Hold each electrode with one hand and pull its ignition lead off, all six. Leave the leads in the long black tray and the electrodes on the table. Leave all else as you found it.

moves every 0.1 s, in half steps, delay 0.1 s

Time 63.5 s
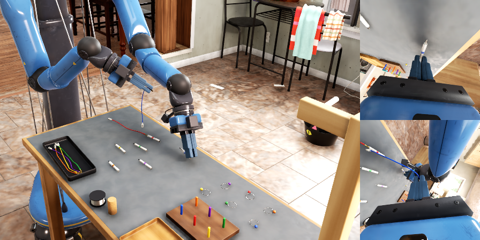C529 R478632540584553487554424536003e375647587 L514676509524581447583511555006e465620611

R438496477499498502500 L498512499510498484500
R422500473497498503500 L498512501507500489500
R413498470 L498510501
R407500467499500504500 L500506500501500498500
R404500464498498506500 L502502501501500498516
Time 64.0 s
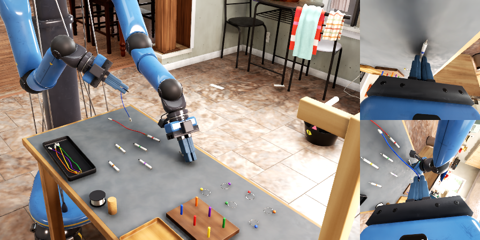C529 R456632532583555487555426538003e366649588 L514679509532582452583500555006e463618609

R404500464 L500500500500500500500
R404500464497498503500
R404502466497498503500
R405502466497500505500
R415500469
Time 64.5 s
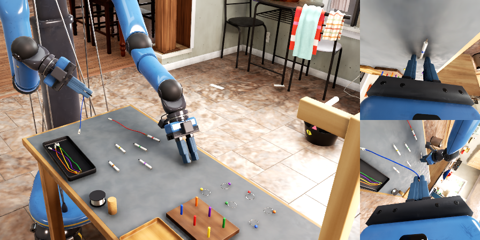C529 R429632522581557487557429541003e359649587 L514679509532582452583500555022e463618609

R427500472499498504500 L500496500
R438500477 L500486500
R451502481499498502500 L499470502
R464508486 L494448509503498505500
R478518488499500502500 L485436519508496510500
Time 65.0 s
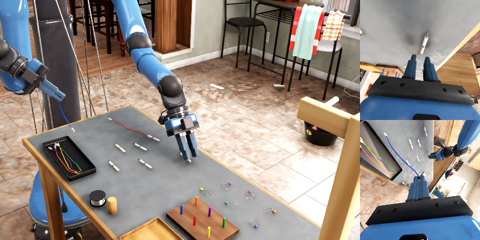C529 R414633516580558488557430542003e356649585 L514673509531583453583501556022e463620610

R495538486 L473456532514492516500
R510556478 L464484542521490522500
R529558460 L459502545522490525500
R544552443 L458506547524490525500
R550554439 L458510547525488523500
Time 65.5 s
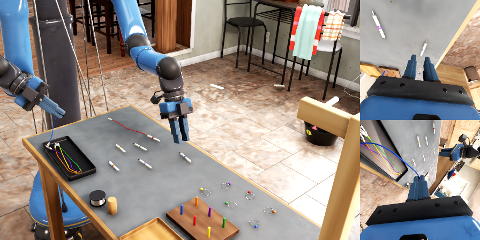C529 R419646507580559488558430542003e357649584 L504668520517594471577506563022e462621610

R549560441 L458510547525488521500
R543568447 L456510548525490523500
R537574454 L458508549525490523500
R529578462 L458508549527490522500
R522576473498502501500 L458508547528490520500
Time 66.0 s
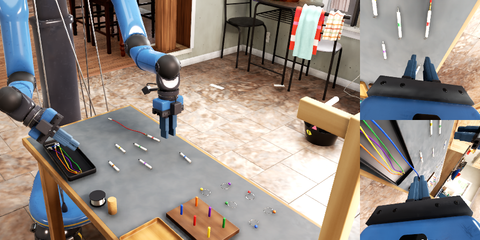C529 R430666494580559488557430542003e361647576 L493670533498600494569506572022e462620610

R513560483 L459508545526488519500
R507540489498502499510 L462508542524490517500
R503518495500500500509 L471506532519492513500
L482502520512494509500
R500500500 L491502510
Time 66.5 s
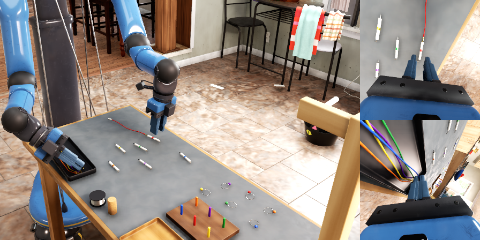C529 R432675491580559488558430543008e362646575 L484672542484598512562500579022e462619609

L497500503
L499500502502500501500
hold
hold
hold
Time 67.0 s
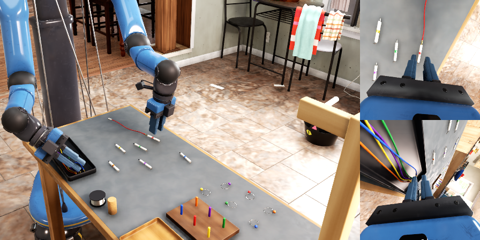C529 R432675491580559488558430543012e362646575 L484672543484598513562500579022e462619609

hold
hold
hold
hold
hold
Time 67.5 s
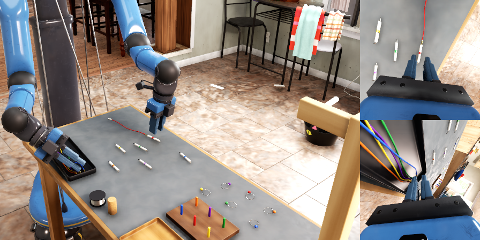C529 R432675491580559488558430543012e362646575 L484672543484598513562500579022e462619609

hold
hold
hold
hold
hold
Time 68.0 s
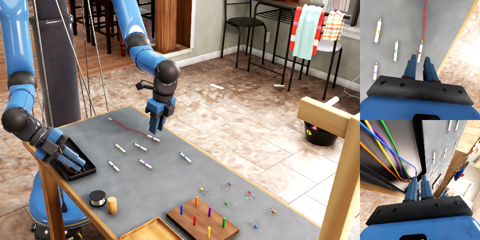C529 R432675491580559488558430543012e362646575 L484672543484598513562500579022e462619609

hold
hold
hold
hold
hold
